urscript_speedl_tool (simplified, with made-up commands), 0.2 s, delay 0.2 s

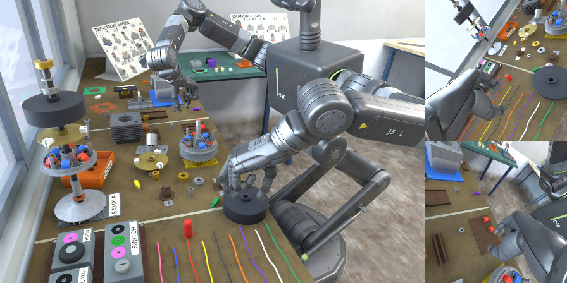R -98 431 995, -1 100 1, 59 0 81, 14, tips 15 26 124, 15 68 125, 6 43 74, -10 41 66, -21 39 59. L 74 380 470, 0 100 0, 97 0 -24, 34, tips 15 -22 125, 24 -71 126, 6 -71 125, -10 -41 66, -21 -39 60. Base. Camera 555, 1 50 87, 100 -1 0

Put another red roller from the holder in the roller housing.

right: speedl(in_tool([0.023, 0.131, 0.092, 0.01, -0.05, 0.97]), a=5)
right: rq_move(217)
right: set_thumb([0.000, 0.000, 0.000])
right: set_index([0.000, 0.000, 0.000])
right: set_middle([0.000, 0.000, 0.000])
right: set_ring([0.000, 0.000, 0.000])
right: set_little([0.000, 0.000, 0.000])
left: speedl(in_tool([0.000, 0.000, 0.000, 0.00, 0.00, 0.00]), a=5)
left: rq_move(165)
left: set_thumb([0.000, 0.000, 0.000])
left: set_index([0.000, 0.000, 0.000])
left: set_middle([0.000, 0.000, 0.000])
left: set_ring([0.000, 0.000, 0.000])
left: set_little([0.000, 0.000, 0.000])
set_base([0.000, 0.000, 0.00])
